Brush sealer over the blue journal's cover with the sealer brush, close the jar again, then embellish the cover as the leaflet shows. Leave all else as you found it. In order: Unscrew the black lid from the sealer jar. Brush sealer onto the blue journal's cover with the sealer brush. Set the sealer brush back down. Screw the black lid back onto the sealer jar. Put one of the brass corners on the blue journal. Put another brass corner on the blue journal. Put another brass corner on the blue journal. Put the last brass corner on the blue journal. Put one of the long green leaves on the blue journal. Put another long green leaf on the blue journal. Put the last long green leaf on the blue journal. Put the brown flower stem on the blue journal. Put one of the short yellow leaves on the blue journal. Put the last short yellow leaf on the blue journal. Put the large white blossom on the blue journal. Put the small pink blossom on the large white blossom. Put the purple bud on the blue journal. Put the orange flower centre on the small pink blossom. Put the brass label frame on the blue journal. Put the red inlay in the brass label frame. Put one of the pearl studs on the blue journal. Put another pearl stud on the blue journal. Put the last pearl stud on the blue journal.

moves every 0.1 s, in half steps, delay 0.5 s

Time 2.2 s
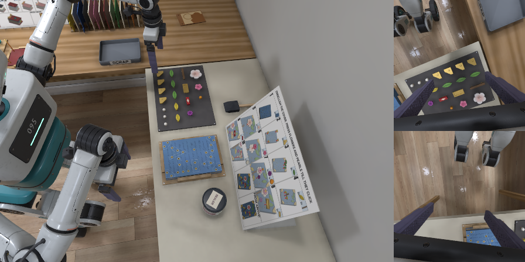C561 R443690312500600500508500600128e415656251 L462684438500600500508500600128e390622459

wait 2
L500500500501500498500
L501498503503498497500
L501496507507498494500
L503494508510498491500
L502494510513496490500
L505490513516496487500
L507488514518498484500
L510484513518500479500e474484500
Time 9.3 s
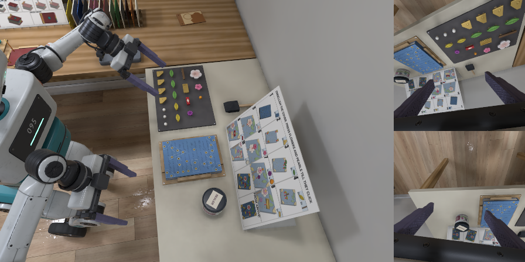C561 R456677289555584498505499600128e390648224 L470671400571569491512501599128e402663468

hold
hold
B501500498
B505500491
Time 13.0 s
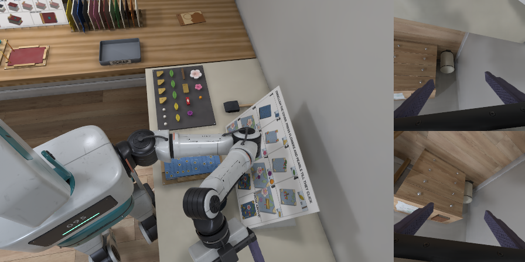C561 R434671170544569443579500561128e338652188 L531671240540569440583500555128e539663338

L501500503500498500500 B500500573
B500500576
B500500579
B500500580
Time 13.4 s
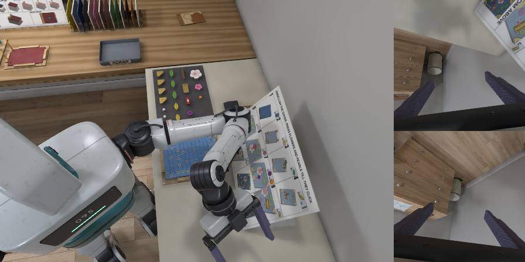C561 R456671176553569451568500574128e360652178 L540671262549569447573500568128e531663361

B500500581
B500500581
B500500581
B500500579
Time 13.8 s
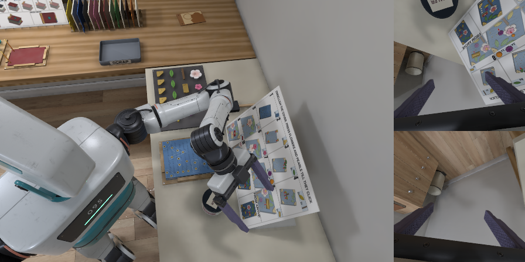C561 R487671193564569466547500588128e391652171 L547671298561569462553500585128e515663388

B500500576
B500500572
B500500568
B500500563
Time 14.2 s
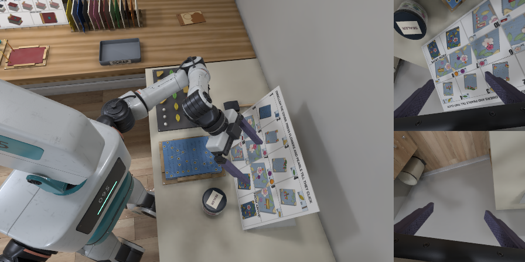C561 R512671217570569483523500597128e425652171 L545671333569569478530500595128e491663413

B500500558
L501500498 B500500551
B500500544
B500500537
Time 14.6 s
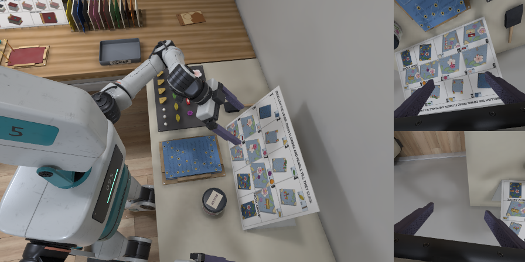C561 R528671240572569497504500600128e454652179 L536671360572569492511500599128e465663429

R499500497 B500500529
L501500498 B500500521
B500500513
hold
